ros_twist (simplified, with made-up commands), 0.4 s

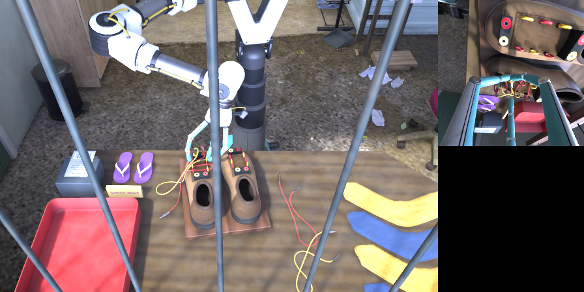R 457 -241 904, 15 -27 -95, 92 -30 23, 36, tips 0 -8 200, 5 1 198, -52 30 200. Base. Camera 1298 -305 1835, -69 8 -72, 14 99 -2

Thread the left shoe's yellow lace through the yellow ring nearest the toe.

twist: {linear: {x: -0.003, y: 0.021, z: 0.004}, angular: {x: 0.00, y: 0.00, z: 0.00}}
gripper: {position: 0.037}
thumb: {thumb_x: 0.000, thumb_y: -0.006, thumb_z: 0.001}
index: {index_x: 0.003, index_y: 0.021, index_z: 0.011}
middle: {middle_x: 0.000, middle_y: 0.000, middle_z: 0.000}
cmd_vel: {linear: {x: 0.000, y: 0.000}, angular: {z: 0.000}}
